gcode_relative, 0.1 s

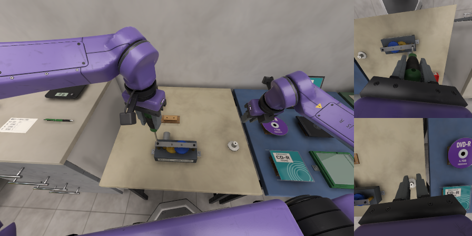R 404 -340 155, 30 -3 -95, -11 -99 0, 20. L 378 33 242, 2 0 -100, 47 88 1, 35. Base. Head -8 52. Camera 125 -11 575, 61 -9 -79, -15 -99 0

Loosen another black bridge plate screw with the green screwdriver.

T2 G91 G1 X-0.5 Y-0.4 Z-1.2 A0.0 B0.0 C5.8 S25.5
